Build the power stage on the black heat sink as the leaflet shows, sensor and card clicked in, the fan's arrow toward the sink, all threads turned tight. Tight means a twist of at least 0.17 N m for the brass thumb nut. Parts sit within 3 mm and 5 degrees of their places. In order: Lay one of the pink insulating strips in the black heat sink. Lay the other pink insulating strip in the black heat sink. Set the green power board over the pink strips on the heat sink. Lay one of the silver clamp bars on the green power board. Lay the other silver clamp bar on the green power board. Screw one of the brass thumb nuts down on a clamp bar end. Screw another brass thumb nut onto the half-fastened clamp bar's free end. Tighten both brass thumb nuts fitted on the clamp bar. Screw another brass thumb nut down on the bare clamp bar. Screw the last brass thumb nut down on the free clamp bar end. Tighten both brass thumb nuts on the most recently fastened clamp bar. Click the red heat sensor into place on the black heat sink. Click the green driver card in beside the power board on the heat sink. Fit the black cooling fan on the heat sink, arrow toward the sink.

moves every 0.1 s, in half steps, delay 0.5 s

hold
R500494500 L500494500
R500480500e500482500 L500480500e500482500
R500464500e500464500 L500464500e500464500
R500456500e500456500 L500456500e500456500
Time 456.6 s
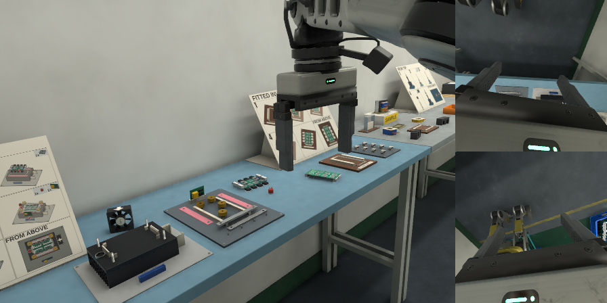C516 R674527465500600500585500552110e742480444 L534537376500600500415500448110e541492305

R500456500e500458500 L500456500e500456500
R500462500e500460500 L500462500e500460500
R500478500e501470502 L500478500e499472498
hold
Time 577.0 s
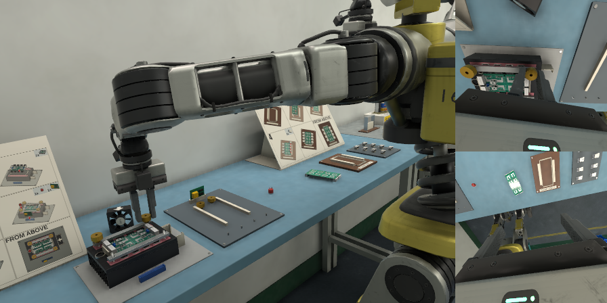C516 R601515519500600500575500566110e672467510 L448586433500600499587500550022e475510371

L500500500500382500500e499496502
L500500500500382500500
L500500502500382500500
L500500500500382500500
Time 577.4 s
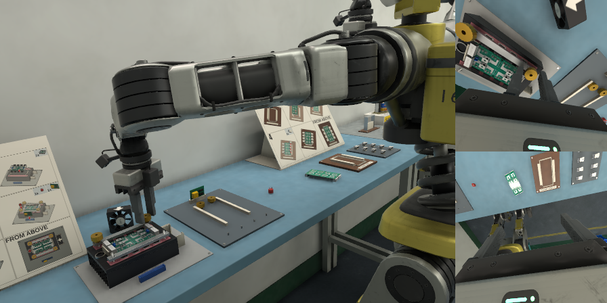C516 R601515519500600500575500566110e672468510 L448586434501600500523500597030e475509370

L500500500500382500500e499498502
L500500500500382500500
L500500500500382500500
L500500498500382500500
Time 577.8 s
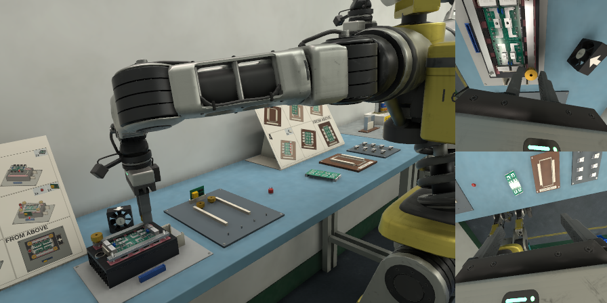C516 R601515519500600500575500566110e672467510 L448586434501600501438500578030e475509370

L500500500500382500500e499496502
L500500502500382500500
L500500502500382500500
L500500498500382500500
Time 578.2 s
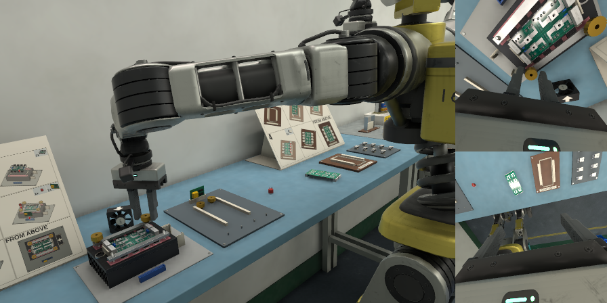C516 R601515519500600500575500566110e672467510 L448586434500600501400500500030e475509370

L500500498500382500500e500500500
L500500500500382500500
L500500502502382500500
L502502500500382500500e500498500
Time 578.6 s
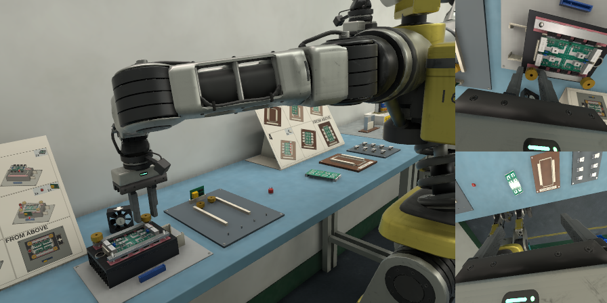C516 R601515519500600500575500566110e672468510 L448586434499600500438500422030e475509370

L500500498500382500500
L500498500500382500500
L500500498500382500500e499496502
L500500500500382500500
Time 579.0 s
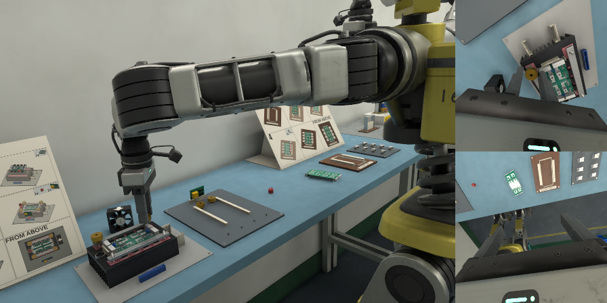C516 R601515519500600500575500566110e672467510 L448586434499600500522500402030e475510370

L500500502500390500500
L500500500500432500500
L500500500500476500500
hold
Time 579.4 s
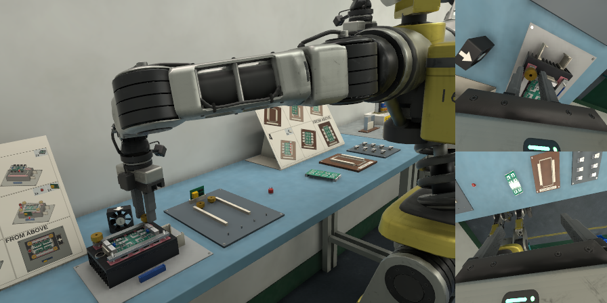C516 R601515519500600500575500566110e672468510 L448586433500600499590500457030e475509371

hold
L500500500500552500480
L500500500500600500500
L500500498500616500500e501494496
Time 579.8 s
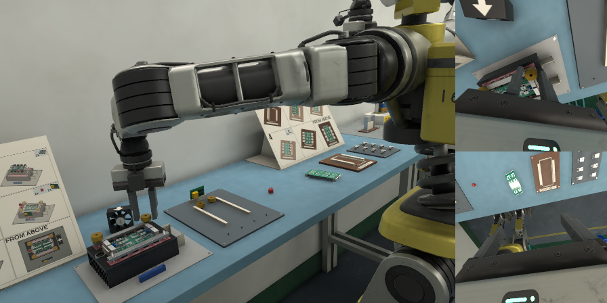C516 R601515519500600500575500566110e672468510 L448586433500600499600500509030e475510371

L500500500502618500500
L500500500500618500500
L500500500500618500500
L500500500500618500500e499496502
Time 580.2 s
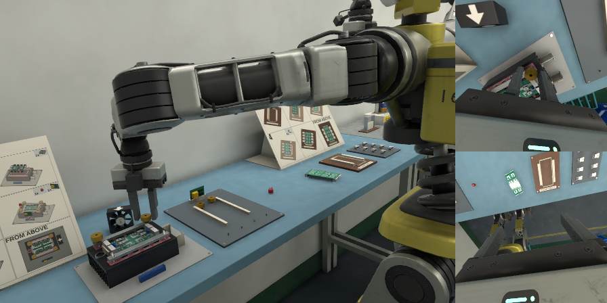C516 R601515519500600500575500566110e672468510 L448586434500600499598500482030e475510371

L500500500500618500500
L500500500500618500500
L500500500500618500500
L500500500500618500500e499496502
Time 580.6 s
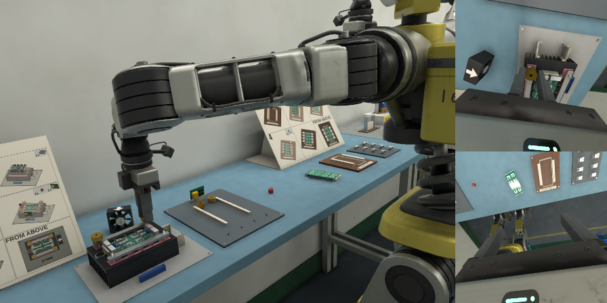C516 R601515519500600500575500566110e672468510 L448586434499600500538500407023e475510370

L500500500500618500500
L500500500500618500500
L500500500500618500500
L500500500500618500500
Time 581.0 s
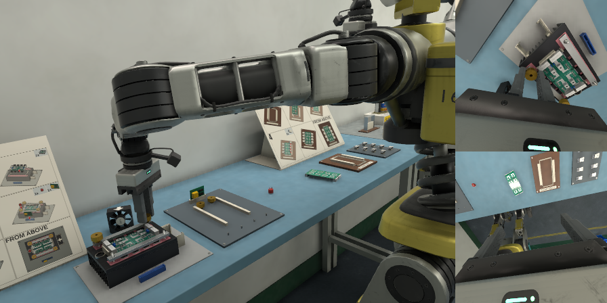C516 R601515519500600500575500566110e672468510 L448586433499600500461500408023e475509370

L500500500500618500500e500496500
L500500500500618500500
L500500500500618500500
L502500500500620500500
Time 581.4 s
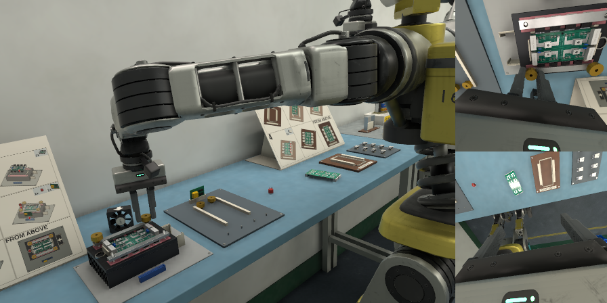C516 R601515519500600500575500566110e672468510 L448586433500600501401500484023e475510370

L502500500500620500500e499496502
L502500500500618500500
L500500500500610500500
L500500500500570500500
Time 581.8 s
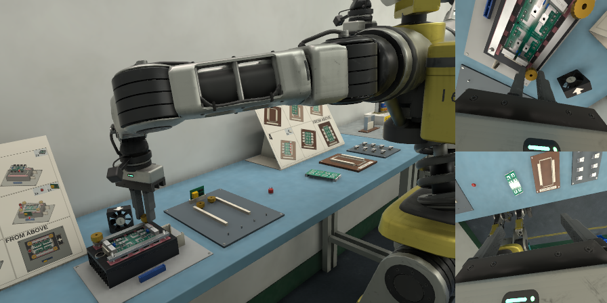C516 R601515519500600500575500566110e672467510 L448586433501600501426500567023e475510370

L500500500500526500500
hold
hold
L500500500500540500500
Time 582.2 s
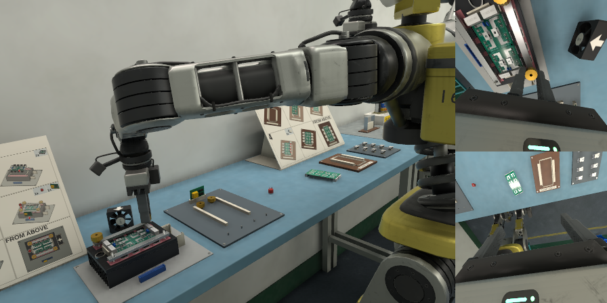C516 R601515519500600500575500566110e672468510 L448586434501600500503500600023e475509370

L500500500500572500500
L500500500500552500500e500496500
L500500500500518500500
hold
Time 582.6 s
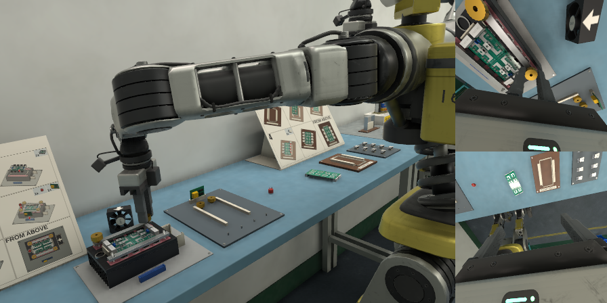C516 R601515519500600500575500566110e672468510 L448586433501600500514500599023e475510370

hold
L500500500500502500510
L500500500500502500508
hold
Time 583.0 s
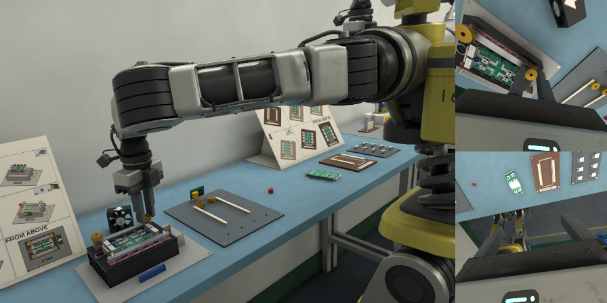C516 R601515519500600500575500566110e672467510 L448586433501600500547500588023e475509371

hold
L500498500500492500500
L500490500500454500500
L498480500500414500500
L495478497500396500500e501490494
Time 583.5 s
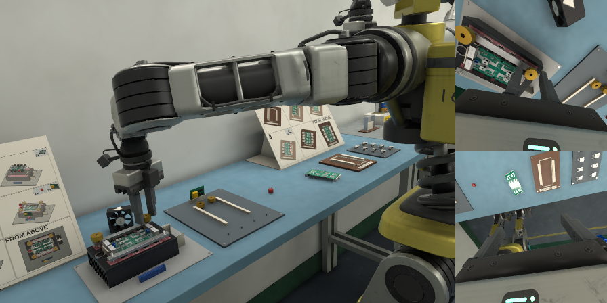C516 R601515519500600500575500566110e672467510 L448586433501600500548500588031e475509371

L492478494500394500500e502488491
L489482490500394500500e502494491
L485488487500394500500e502496491
L482492484500392500500
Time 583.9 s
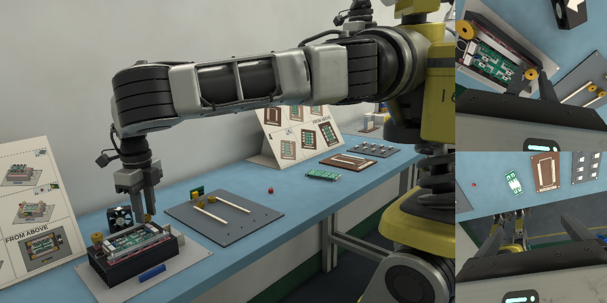C516 R601515519500600500575500566110e672467510 L448585433501600500525500597030e475509370

L482494484500392500500
L482496484500394500500
L480498484500394500500
L480498484500394500500e499494496
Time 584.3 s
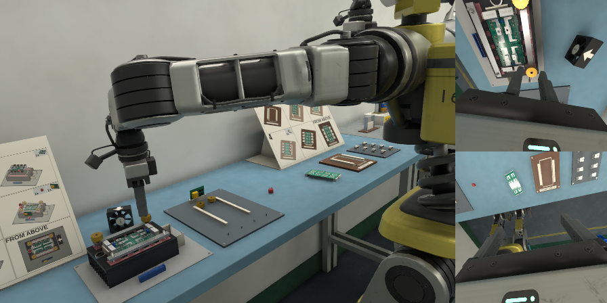C516 R601515519500600500575500566110e672468510 L446580432501600501448500585030e475507368

L482498484498394500500
L482498484500392500500
L482500484500392500500
L482500484500394500500
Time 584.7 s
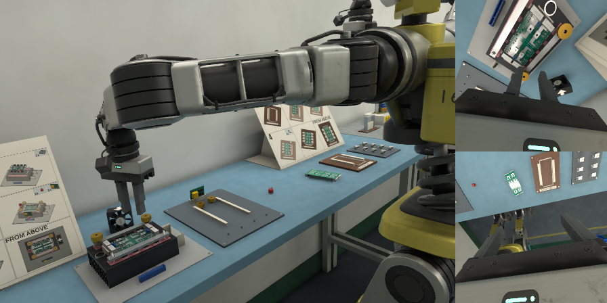C516 R601515519500600500575500566110e672468510 L442579428500600501402500520030e476508366

L482500484500394500500
L482500484500394500500e500496498
L482502484500394500500e499496502
L480502484500394500500e499498502
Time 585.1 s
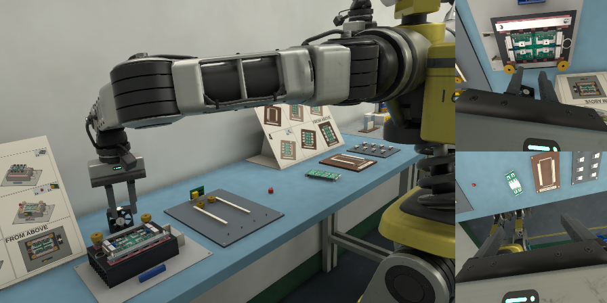C516 R601515519500600500575500566110e672468510 L438579425499600501418500442030e476507365

L482504484500394500500
L482504486500394500500
L482504484500392500500
L482506486500392500500
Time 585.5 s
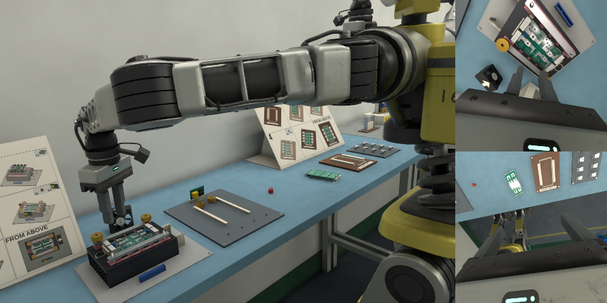C516 R601515519500600500575500566110e672467510 L434579421499600500485500401030e476507365

L484510485500394500500e499498502
L489516488500394500500e500496502
L492520494499394502500e498502507
L497524497498394500500e499506506
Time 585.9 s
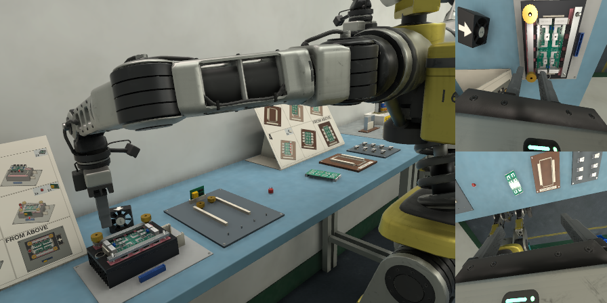C516 R601515519500600500575500566110e672468510 L430580418500600500562500421030e476508366

L498522499500402500500e498506507
L500514500500438500500
L500504502500478502500
hold
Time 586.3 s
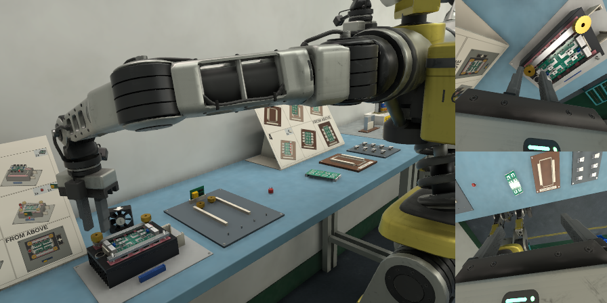C516 R601515519500600500575500566110e672468510 L427582415500600500600500491030e476508367

hold
L500500500500502500480
hold
hold
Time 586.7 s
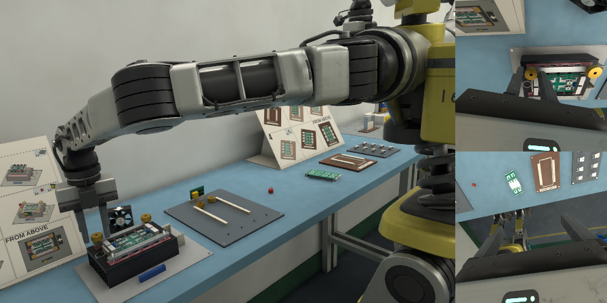C516 R601515519500600500575500566110e672468510 L426586415501600499588500547030e476509368

hold
L502500500500508500500
L500500500500550500500
L500500500500594498500
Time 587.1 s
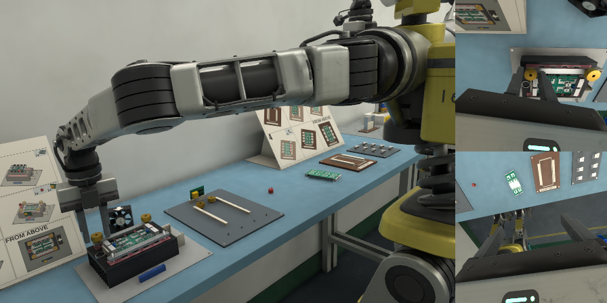C516 R601515519500600500575500566110e672468510 L426586415500600500588500547023e476509367

L500500500500614498500
L500500500500618500500
L500500500500618500500e498496500
L500500500500618500500
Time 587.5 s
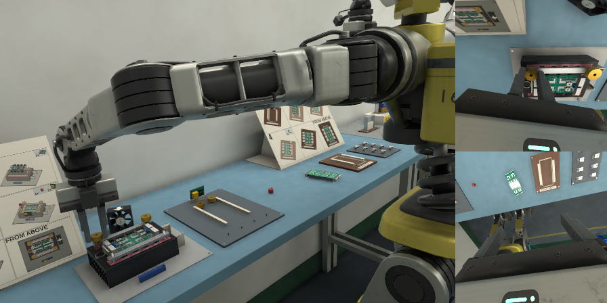C516 R601515519500600500575500566110e672468510 L426586415500600500595500532023e476509367

L500500500500618500500
L500500500500618500500
L500500500500618500500
L500500500500618500500e500494500
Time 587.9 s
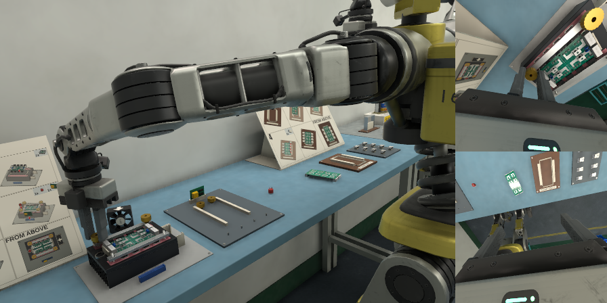C516 R601515519500600500575500566110e672468510 L426586415500600499585500448023e476510367

L500498500500618500500
L500498500500620500500
L500498500500620500500
L502500500500618500500
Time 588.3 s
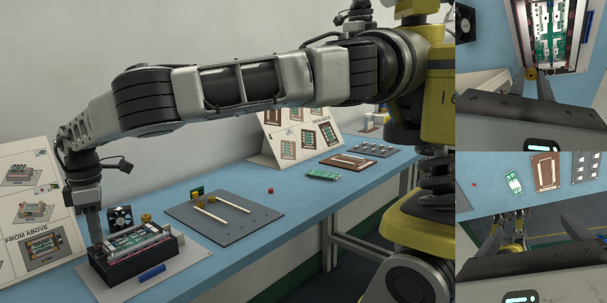C516 R601515519500600500575500566110e672468510 L426586415499600500513500401023e476510367

L500500500500618500500
L500500500500620500500e499496502
L500500502498620500500
L500500502500620500500
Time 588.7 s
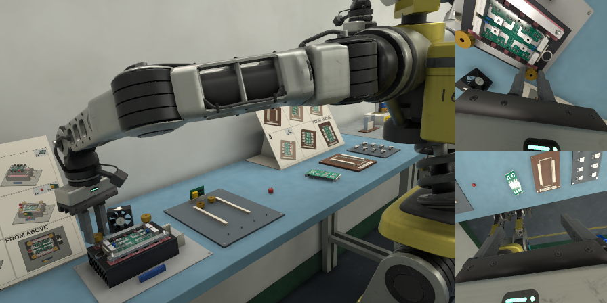C516 R601515519500600500575500566110e672467510 L426586415500600501430500428023e476510366

L502500500500620500500
L500500498500620502500
L500500500500620500500e499496502
L502500500500610500500
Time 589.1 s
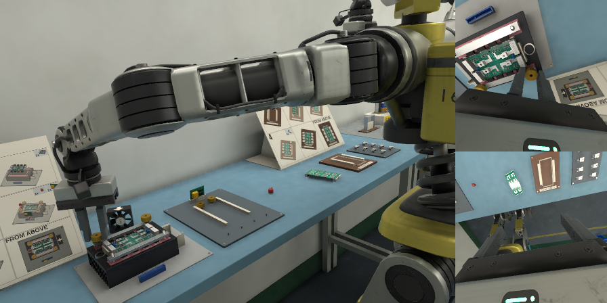C516 R601515519500600500575500566110e672467510 L426586415500600501400500510023e476510367

L500500500500570500500
L500500500
hold
hold
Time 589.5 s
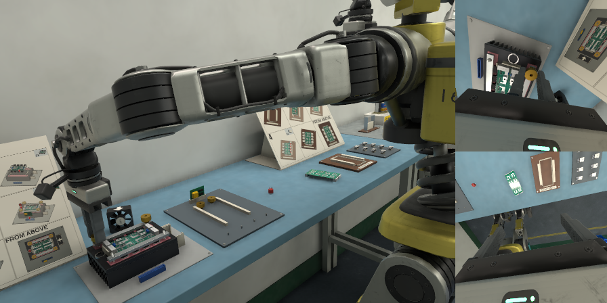C516 R601515519500600500575500566110e672468510 L426586415501600501446500584023e476510367

L500500500500540500500
L500500500500572500500
L500500500500554500500
hold
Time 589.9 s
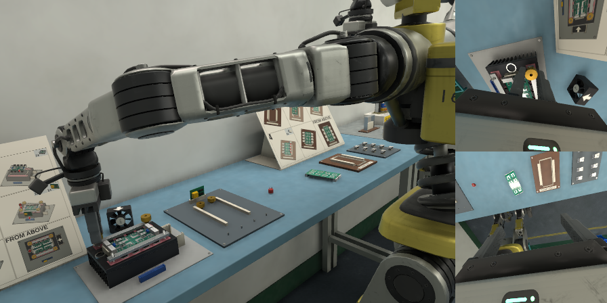C516 R601515519500600500575500566110e672468510 L426586415501600500473500596023e476510367

hold
hold
L500500500500500500510
L500500500500500500508
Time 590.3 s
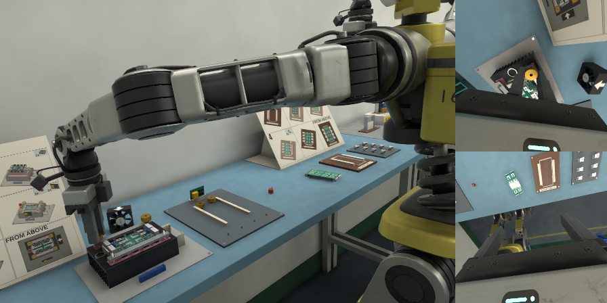C516 R601515519500600500575500566110e672468510 L426586415501600500507500600023e476511367

hold
hold
L500488502500480500500
L503466503500446502500
L515456513500418502500e501482487
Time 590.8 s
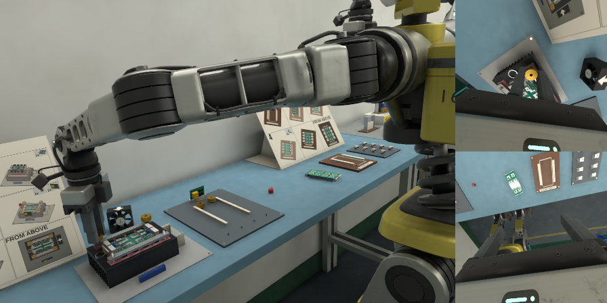C516 R601515519500600500575500566110e672468510 L426586415501600500508500600032e476511367

L534464529500400500500e501480494
L547478540500394498500
L551490543500392500500
L552498545500392500500
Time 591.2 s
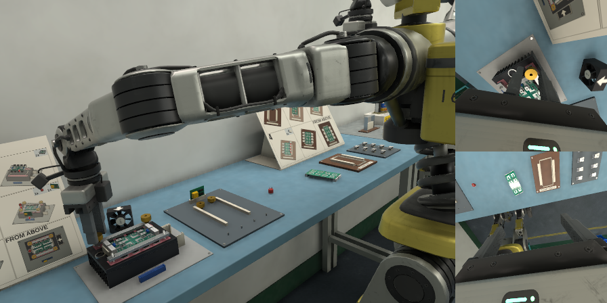C516 R601515519500600500575500566110e672468510 L426584415501600500496500600031e476510366

L552504545500392500500
L547512542500392500500
L542524537502392500500e494502518
L531534527501404498500
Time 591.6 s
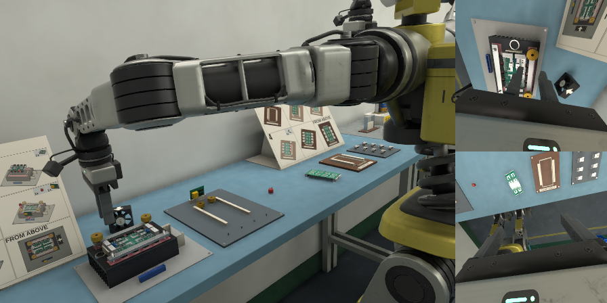C516 R601515519500600500575500566110e672468510 L434577422500600500429500571031e476507365

L515538513500422498500
L502532501500446500500
hold
hold
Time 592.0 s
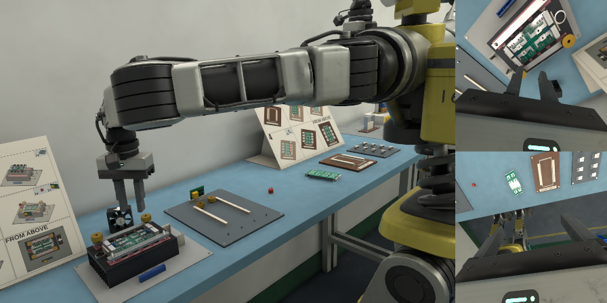C516 R601515519500600500575500566110e672468510 L444578430499600500400499507031e476508367

L500498500500500500500
hold
hold
L500500500500500500480
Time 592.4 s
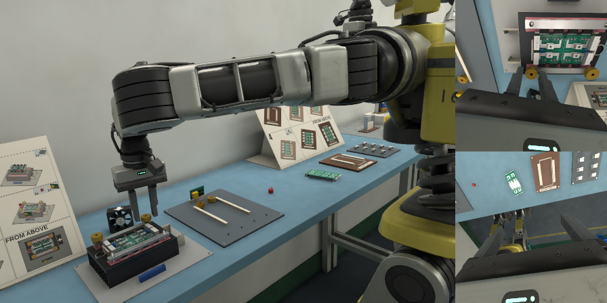C516 R601515519500600500575500566110e672468510 L448586434500600500414500449031e475510370

hold
hold
hold
L500500500500526500500
L500500500500574500500
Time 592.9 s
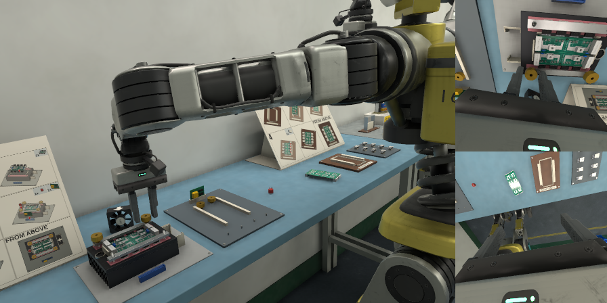C516 R601515519500600500575500566110e672468510 L448586434499600500414500448031e475510370

L500500500500608500500e499496502
L500500500500618500500
L500500500500620500500
L500500498500620500500
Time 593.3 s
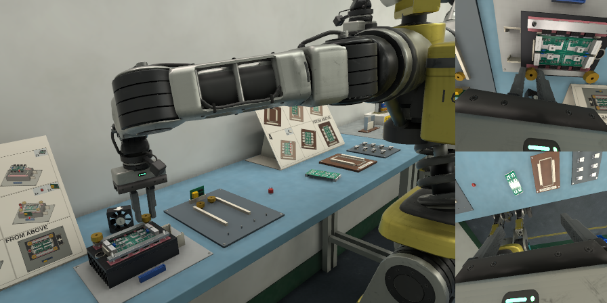C516 R601515519500600500575500566110e672468510 L448586434499600500411500454023e475510370

L500500498500618500500
L500500500500620500500e500494500
L500500500500620502500
L502500500500618500500
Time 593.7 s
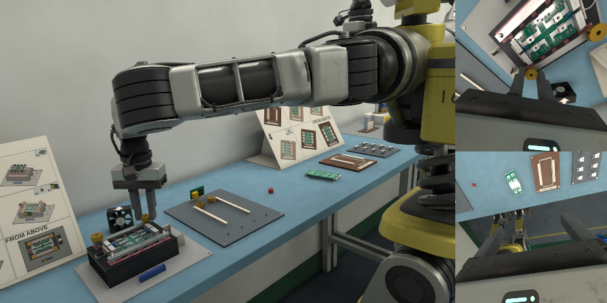C516 R601515519500600500575500566110e672468510 L448586434500600501407500537023e475510370

L502500500500620500500
L500500500500620500500e500498500
L500500500500620500500
L500500500500618500500
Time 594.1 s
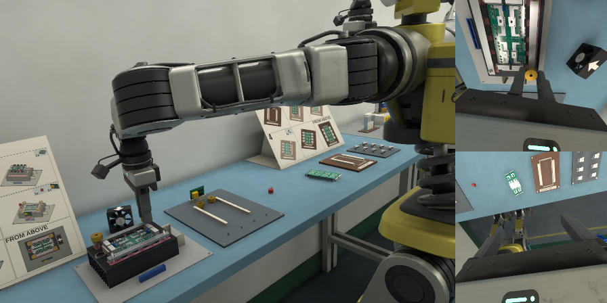C516 R601515519500600500575500566110e672467510 L448586433500600500471500596024e475510370

L500500500500592500500
L500500500500546500500
hold
hold
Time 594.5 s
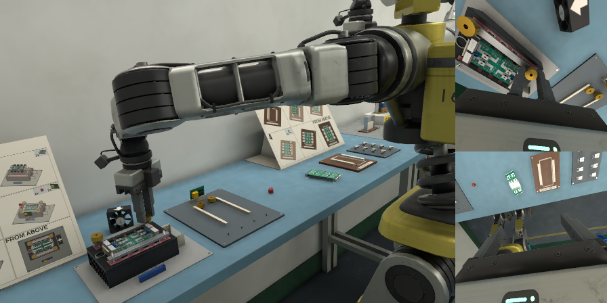C516 R601515519500600500575500566110e672467510 L448586433500600500557500582024e475510370

L500500500500500500510
L500500500500500500508
hold
hold
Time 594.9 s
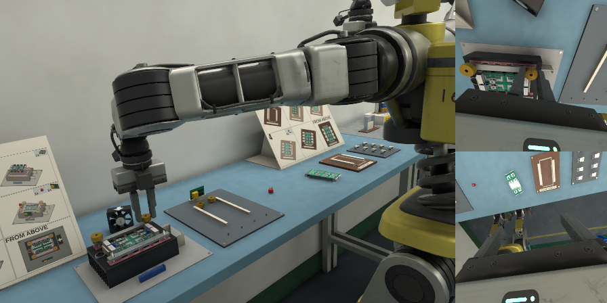C516 R601515519500600500575500566110e672467510 L448586433500600500585500552023e475510370

L500498500500494500500
L498484499500458500500e500488498
L495470497500418500500e501482494
L487470491500398500500
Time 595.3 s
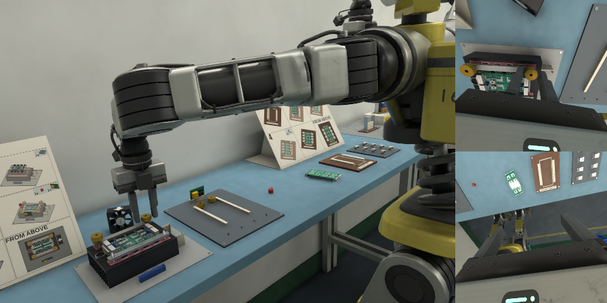C516 R601515519500600500575500566110e672467510 L448586433500600500585500552030e475510370

L479480480500396500500
L474486475500396500500
L472492476500394500500
L472496476500394500500
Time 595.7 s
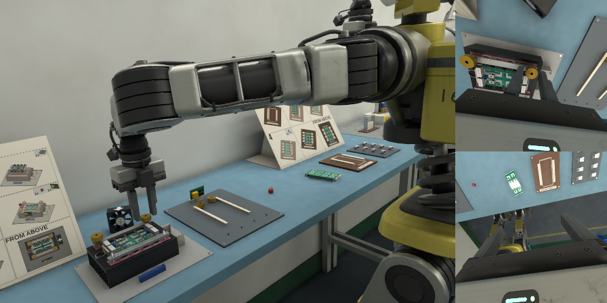C516 R601515519500600500575500566110e672468510 L448583433500600500565500576031e475508370

L469498474500396500500e501494494
L469498474500396500500
L469498474500396500500
L471502474498396500500
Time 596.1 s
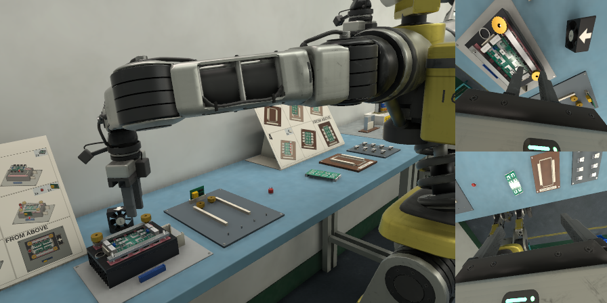C516 R601515519500600500575500566110e672468510 L443579429500600500501500600031e476508367

L471502474498396500500
L472504476500396500500
L472508476500394500500e500498500
L474514477500394500500e500498502
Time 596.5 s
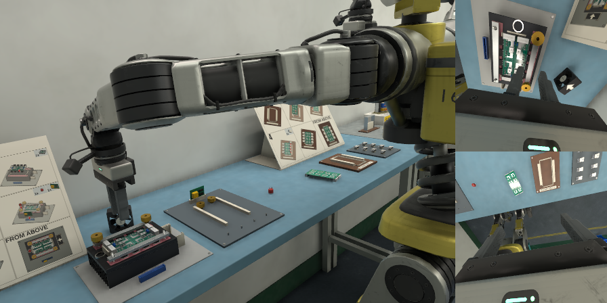C516 R601515519500600500575500566110e672467510 L436579424500600501429500570031e476507366

L477520483500396500500e496502509
L487528489500402500500
L495530495499412502500
L500518500500446500500
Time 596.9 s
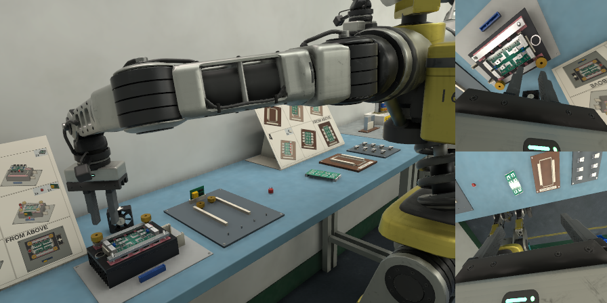C516 R601515519500600500575500566110e672467510 L430580418500600500400500498031e476509365

L500506500500482500500
L500500500
hold
L500500500500502500480
